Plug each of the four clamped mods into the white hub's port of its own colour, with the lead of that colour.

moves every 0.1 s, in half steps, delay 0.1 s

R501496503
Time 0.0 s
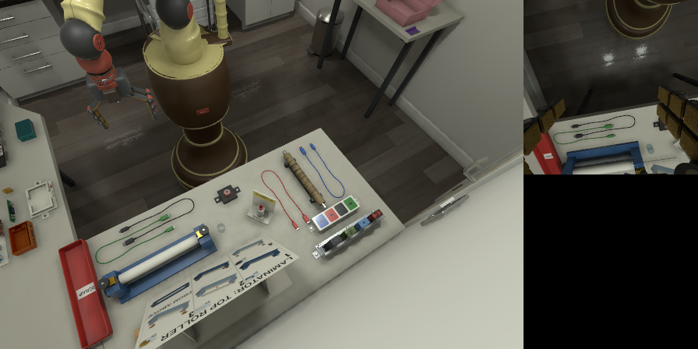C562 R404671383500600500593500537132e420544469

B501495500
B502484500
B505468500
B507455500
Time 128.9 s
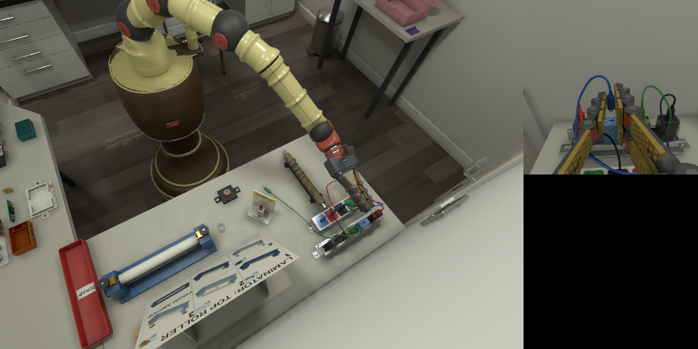C562 R591699324548521415413499450012e480626427

R503532488
R497516501
hold
hold
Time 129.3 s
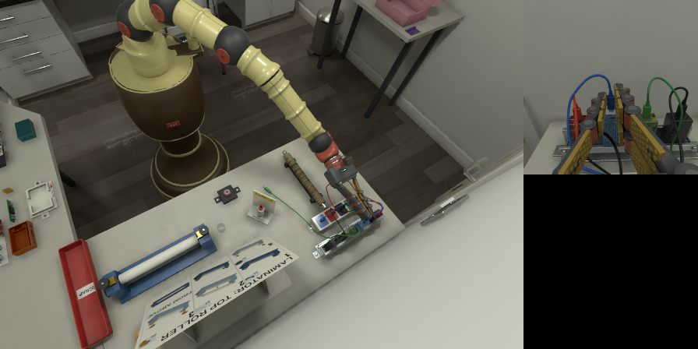C562 R592704322550519415414499449012e481632426

R496496499
hold
hold
R497496501
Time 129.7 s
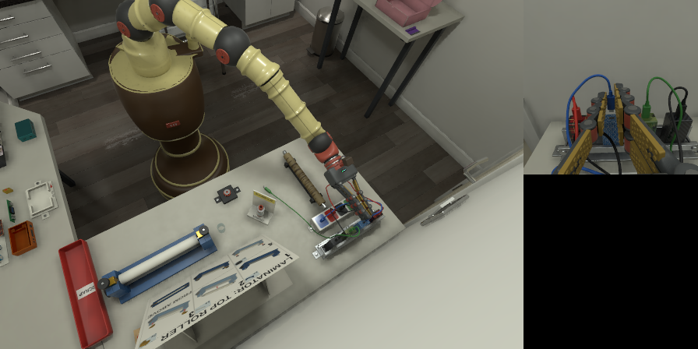C562 R592704322550519415414499449012e481632426

R496498502
hold
R496496502
hold
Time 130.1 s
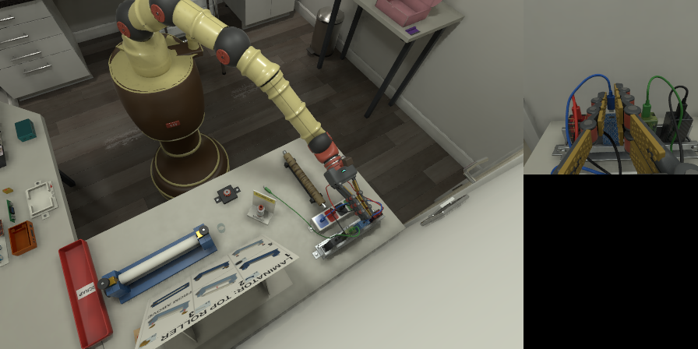C562 R592704322550519415414499449012e481632426

hold
R496502502498500496500
R496508502496500495500
R496512502
R497508501
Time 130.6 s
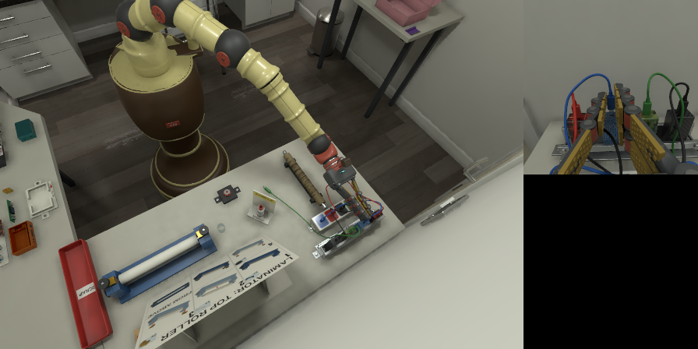C562 R592706322550517415414500449012e481635426

R494504501
R494506501
R496510502
R496516502
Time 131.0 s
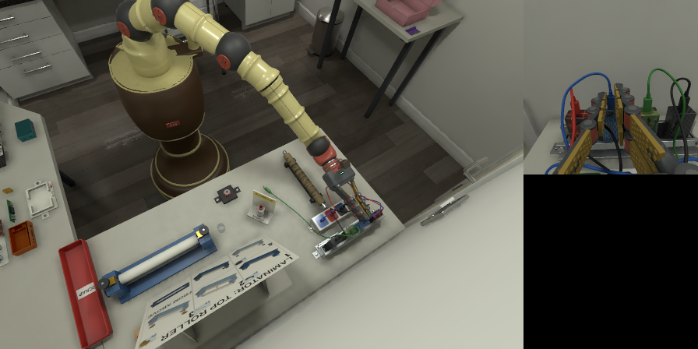C562 R592708322550517415414500449012e481637425

R496522502
R496530502
hold
hold
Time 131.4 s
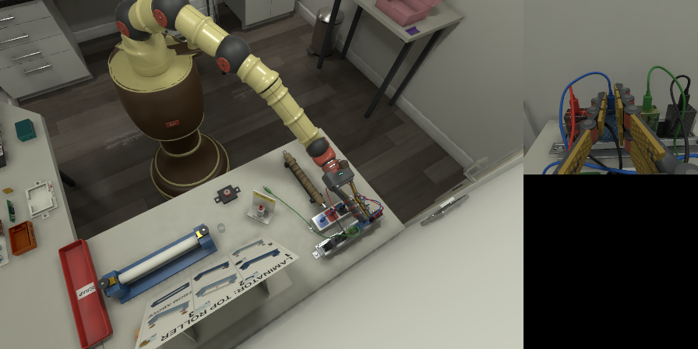C562 R592710322550515415414500450012e482640425

R499504502
R496492502
R496490502
R496490502
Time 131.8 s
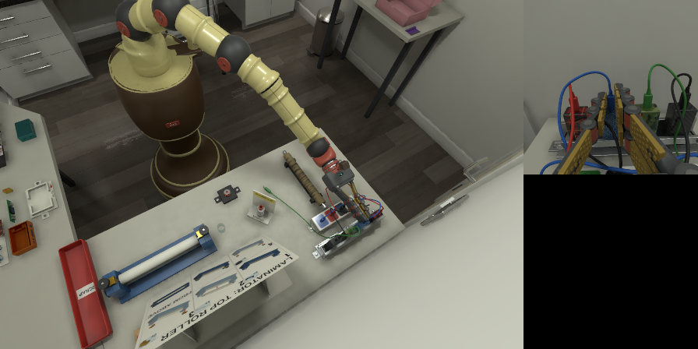C562 R592709322550517415414500449012e482638425

hold
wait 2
R498494503
R498496503498500499513
hold
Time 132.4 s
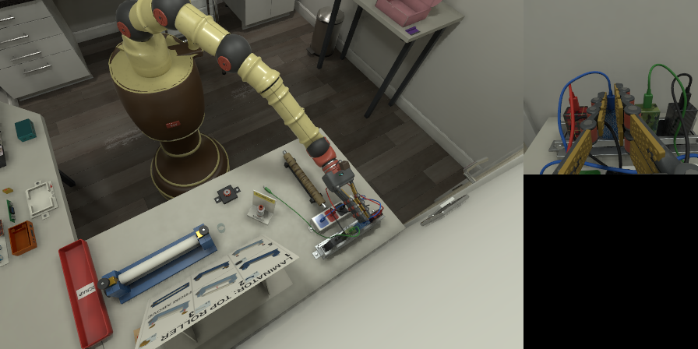C562 R592709322550517415414500449012e482638425

hold
R496496502
hold
hold
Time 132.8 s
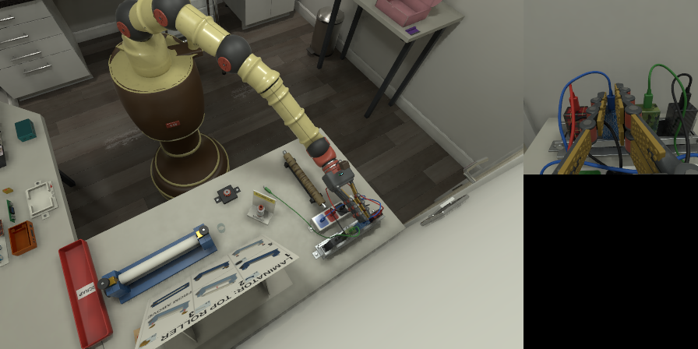C562 R592709322550517415414500449019e482638425

hold
hold
hold
hold
R482492527500500500503
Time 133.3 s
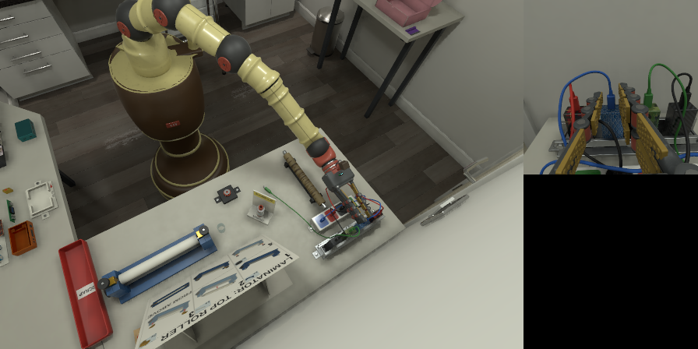C562 R592710322550517415414500449025e481638425

R467490553
R457482575500508507500
R453476577500516517500
R456468572502524526500
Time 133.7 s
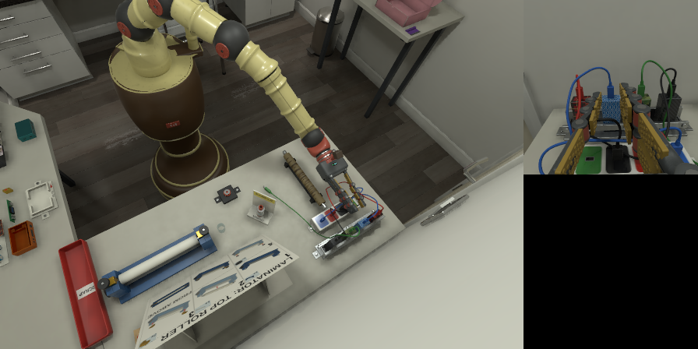C562 R585707335545519413412495453028e480626433

R455468559505528528500
R448472545509530530500
R438480531512528529500
R434484523514528529500
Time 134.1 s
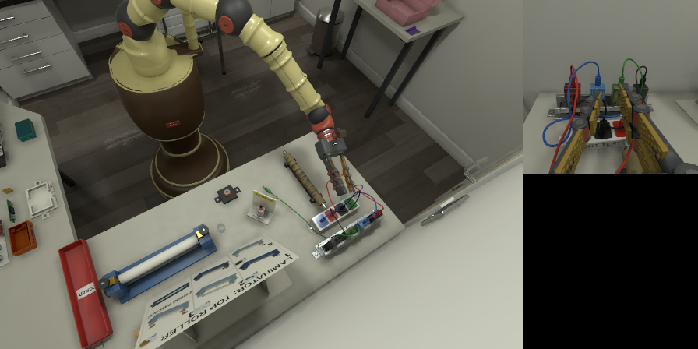C562 R575702344524530408407479469028e482614440

R434488519518528527500
R436490517523526527500
R435494514527524525500
R436492512528524523500
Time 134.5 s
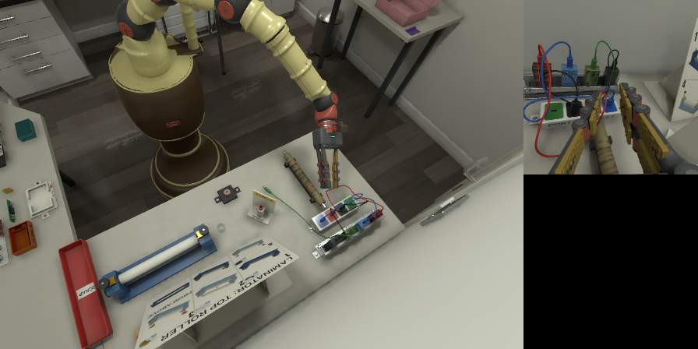C562 R562701348502546411408465480028e482605442

R437492511532522521500
R440492510534518518500
R440492508535516516500
R440494510539514514500
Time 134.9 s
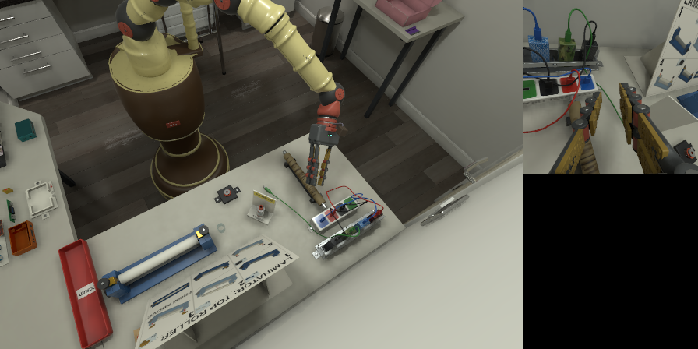C562 R550700350484563424411457483028e479599439

R444492508540512512500
R442492507540510508500
R442496507542510506500
R445498506541508503500
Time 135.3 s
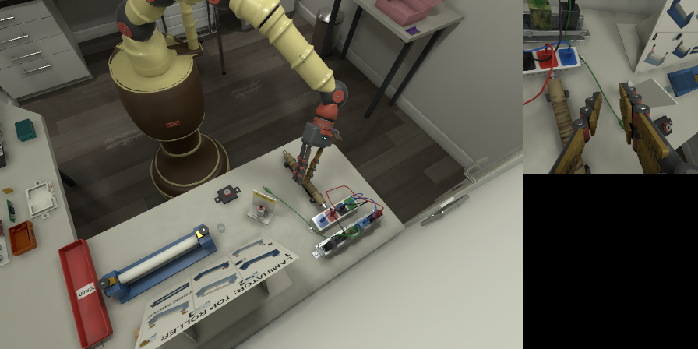C562 R539699351475580446413457478028e475593433

R446504505542506502500
R449508504542504499500
R450512503543502497500
R455516503542502495500
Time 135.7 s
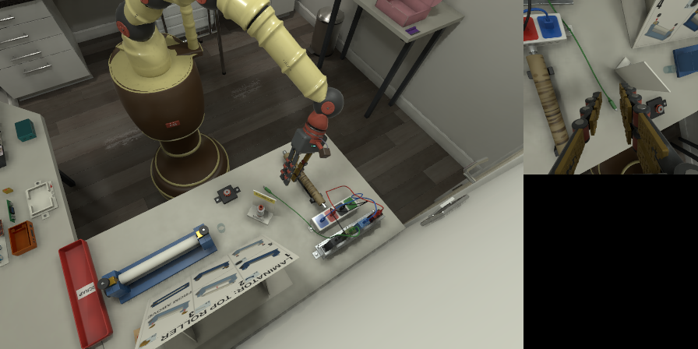C562 R530701352473592471412465469028e469590426

R456522501542502492500
R460528502541500489500
R464530500541498486500
R469536499539498485500
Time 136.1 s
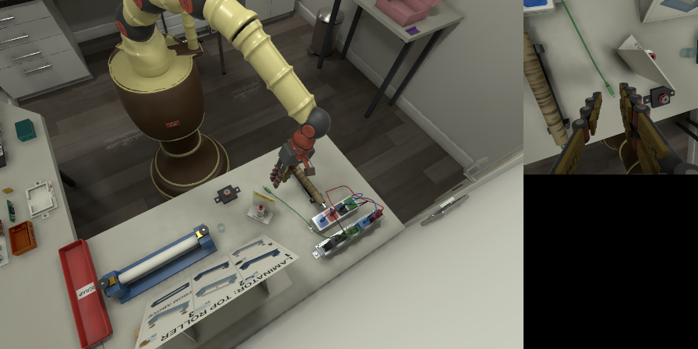C562 R522707352480598498410481461028e464593416

R474538499537498484500
R478540500530498484500
R483536500521500487500
R489524502
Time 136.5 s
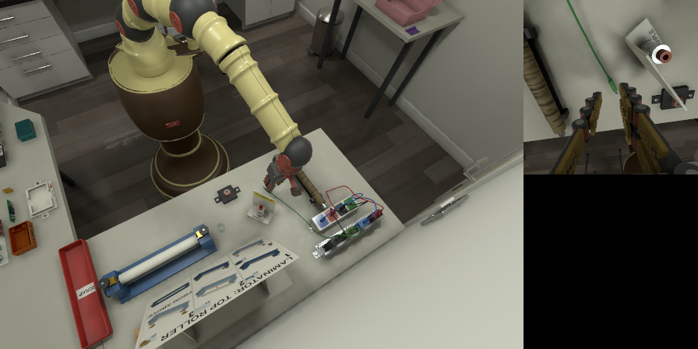C562 R518716352489598519409498458028e460599407

R494506501504500498500
hold
hold
R494528506495494497500
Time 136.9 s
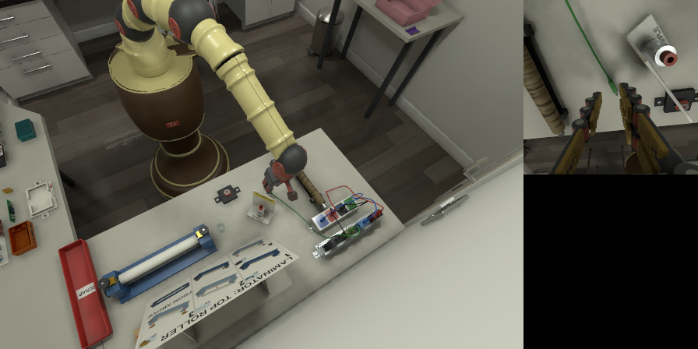C562 R518717352490597521409500458028e460600406

R492556509492486494500
R491566513491486496500
R496550507491490496500
R495538504495494497500
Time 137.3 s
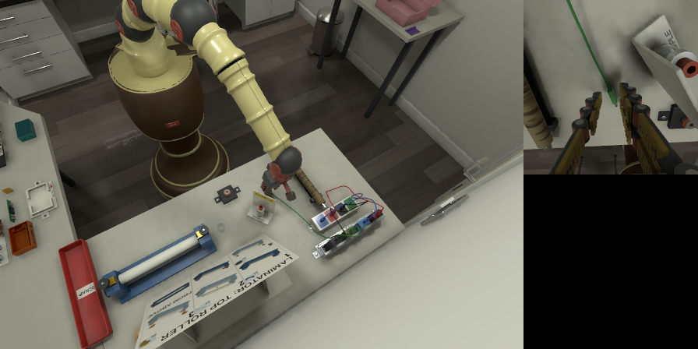C562 R517729353492599514413500450028e461602407

R494526501
R497512501
hold
R499500502500500500472
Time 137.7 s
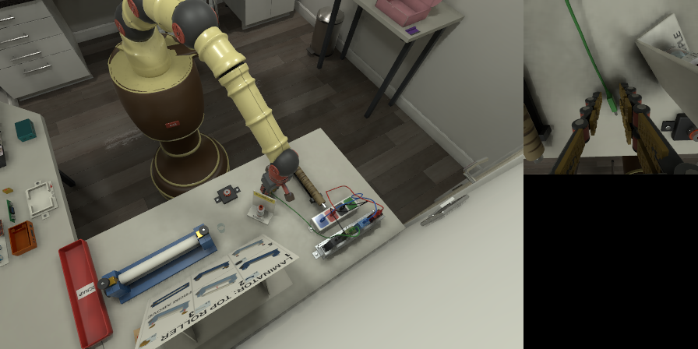C562 R517732353492599514414500449028e461604407

hold
hold
hold
hold
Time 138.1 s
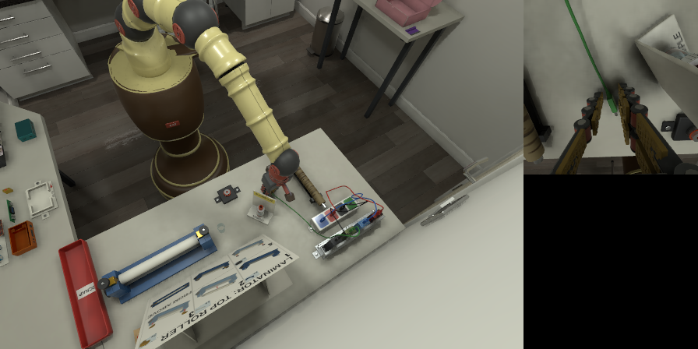C562 R517733353492599513414500449017e461604407

hold
R496498502
hold
hold
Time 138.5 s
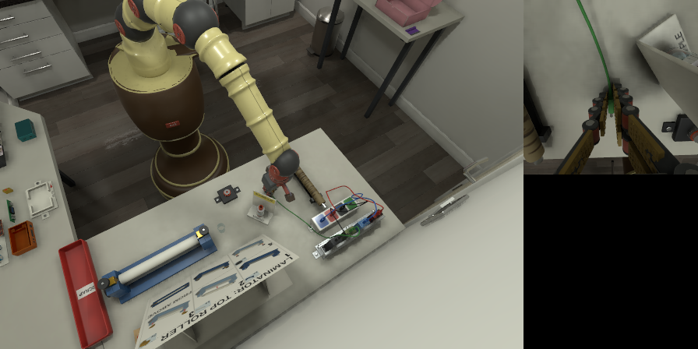C562 R517733353492599514414500449008e461604407

hold
hold
hold
R498464503
R499428504497502501500
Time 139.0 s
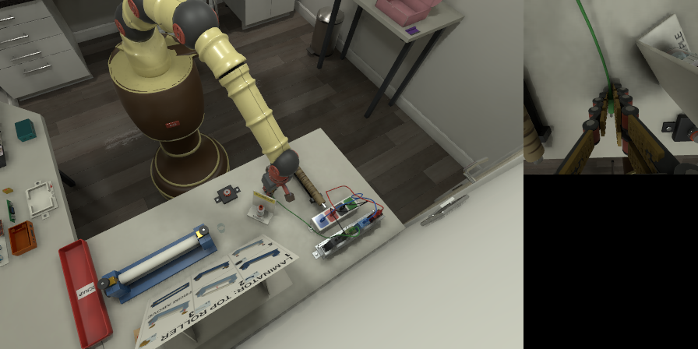C562 R517733353492599514414500449008e461603407

R502392508489508502500
R499384516479514505500
R501378520472518505500
R500380522469520506500
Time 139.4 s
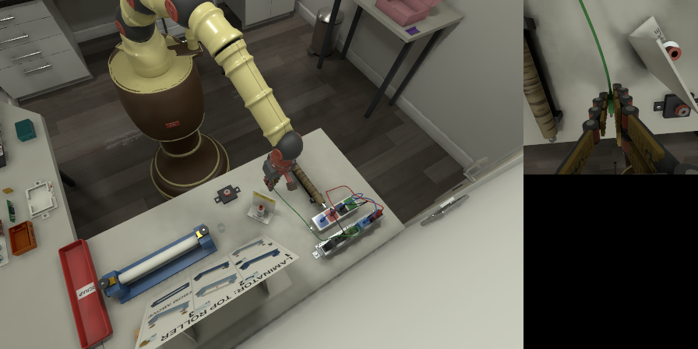C562 R517712355491600504411494456008e457586417

R499380523468520508500
R498382525470520509500
R498386525471520507500
R497400522474518507500
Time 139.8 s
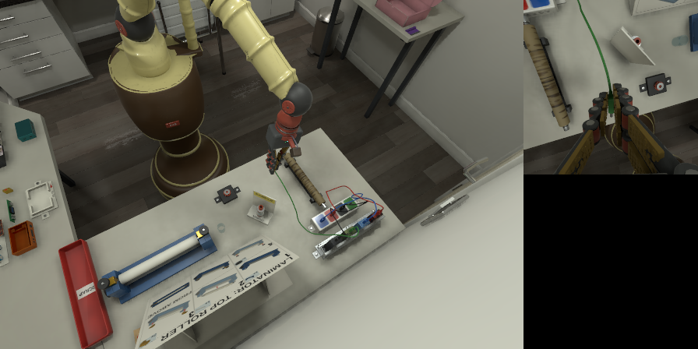C562 R517689360486598484406482471008e452571431

R498436513482512505500
hold
hold
R498498499
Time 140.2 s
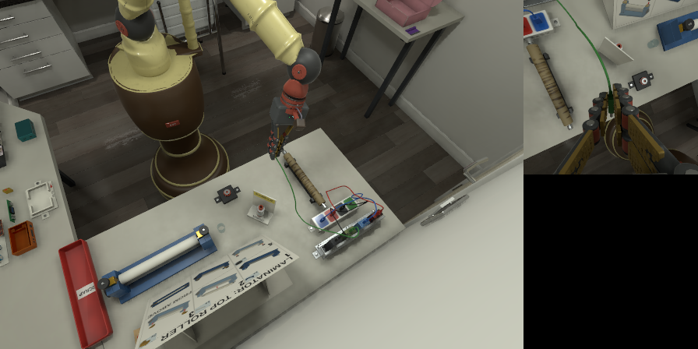C562 R517679362482595475405477480008e452568435

hold
B501503500
B502510499
B504519497
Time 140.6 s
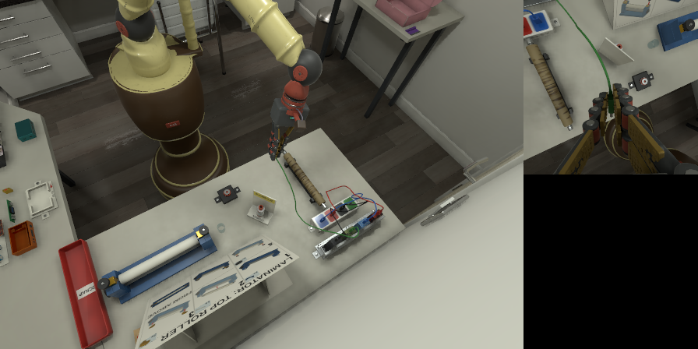C562 R518678362482595475405477480008e453568436

B506528495
B508536494
B510544494
B512552493
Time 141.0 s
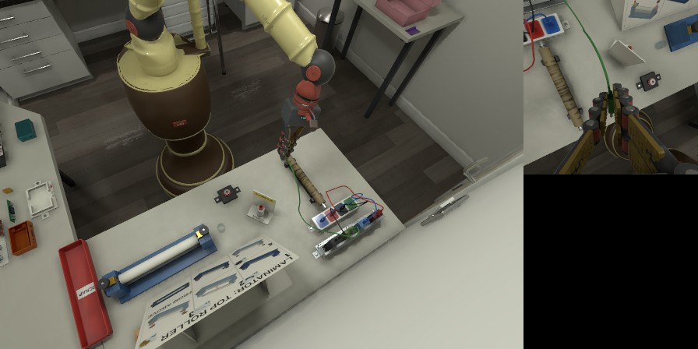C562 R529679363482595476405477481008e467568437

B513558492
B514563491
B515567490
B515570489
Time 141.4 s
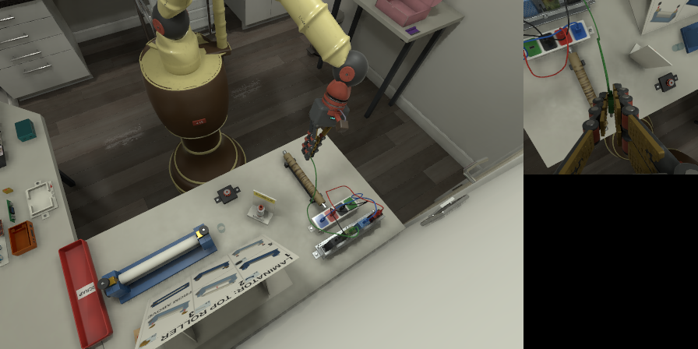C562 R551679363481595476404477483008e491568439

B516571490
B516571490
B516570490
B515568490
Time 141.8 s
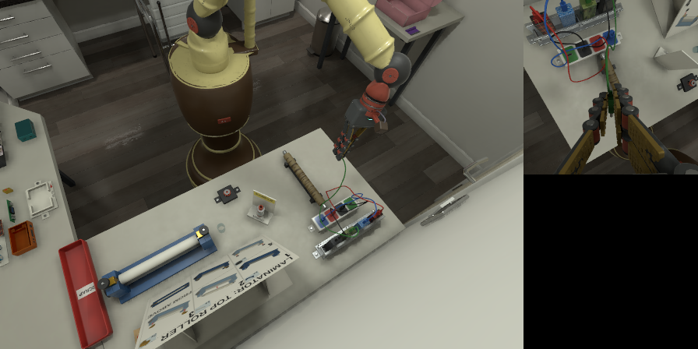C562 R576679363480595477404477486008e519568441

B514564491
B513559491
B512553492
B510546493
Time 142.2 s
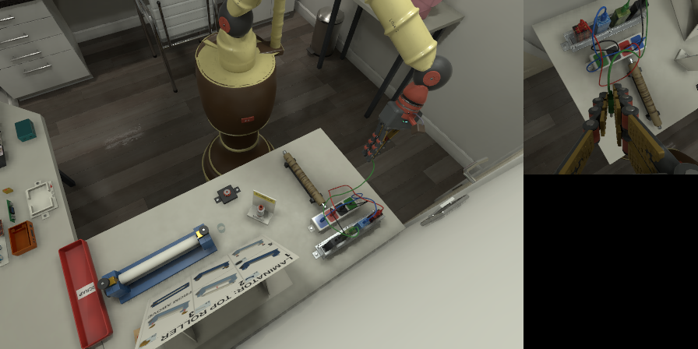C562 R599679362480595477403477489008e542567441

B508538495
B506530496
B505521497
B503512498
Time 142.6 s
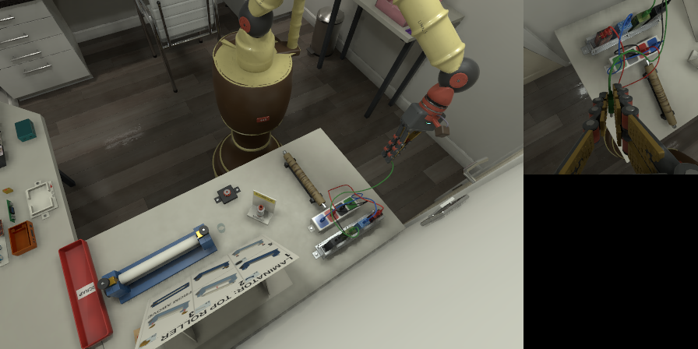C562 R612679361479595477403477490008e555567442

hold
hold
hold
hold
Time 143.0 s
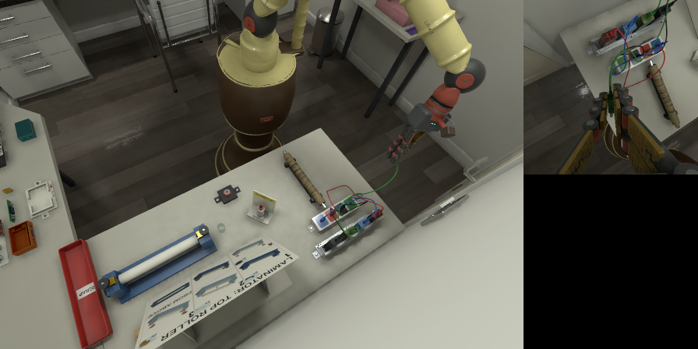C562 R613678361480595477403477491008e556567441

hold
hold
hold
hold
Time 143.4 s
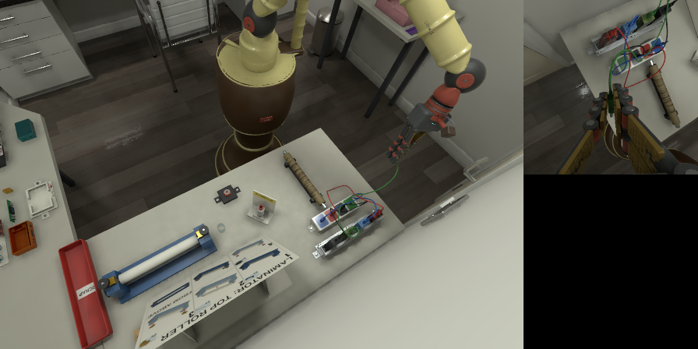C562 R614679361479595477403477491008e557568441

R494512506488508504500
R492528509473518508500
R492538512466522511500
R493536510466522511500
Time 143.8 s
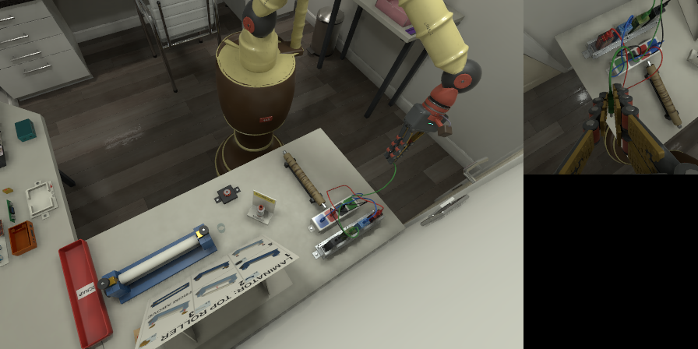C562 R613683362474591469404473501008e560570444

R489536509467522509500
R487538508467522509500
R490536508467522509500
R490538508466522511500
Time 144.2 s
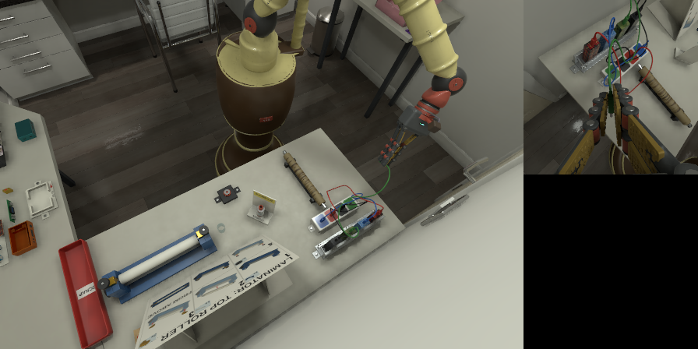C562 R611691363461580454408469523008e567576445

R492538509466522511500
R492540509466520511500
R491538506466520511500
R489538505466522511500
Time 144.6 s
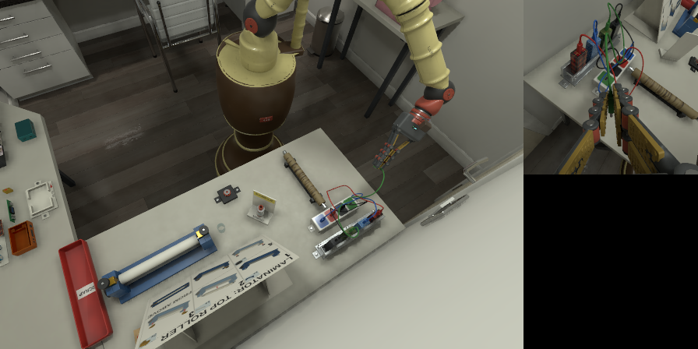C562 R610699365448564444415469544008e578588445

R489538502467522509500
R490540501467522509500
R489540498467522509500
R491540496466522511500
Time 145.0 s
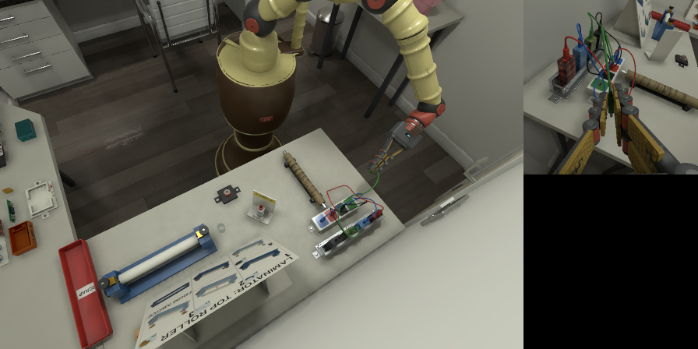C562 R609708365434546440426476563008e587606443

R491538492466520511500
R489536488466520511500
R485532483467520509500
R480528477469520510500
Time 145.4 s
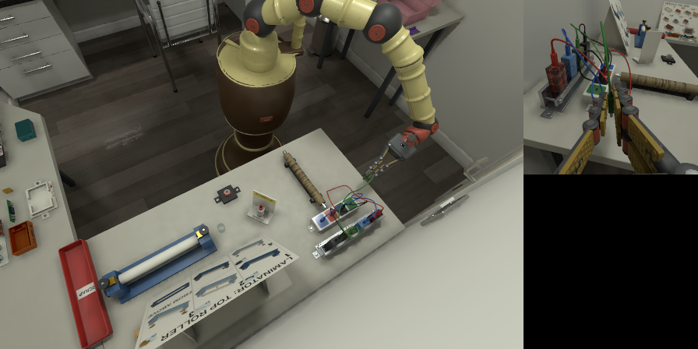C562 R607716362422527443439488578008e594627439

R470516458474516509500
R460508442481512507500
R453498434
R455494438
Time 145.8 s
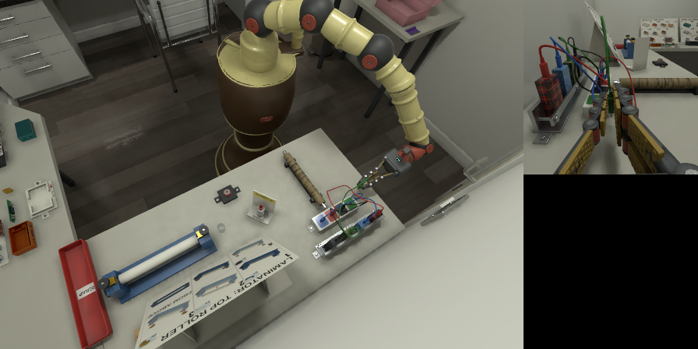C562 R601720353415513449448498586008e592641430

R466490453
R477492470
R488494485
hold
